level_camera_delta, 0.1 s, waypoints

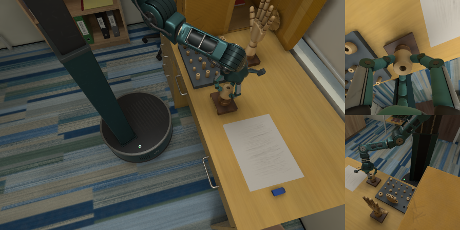R 207 654 479, 0 100 0, -65 0 -76, 40, tips 0 -27 152, 24 14 152, -25 14 152. Base. Camera 1512, -3 87 48, 100 3 0

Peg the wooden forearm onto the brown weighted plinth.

R501505501500500500485t500515494i481490491m520490491 B501500500
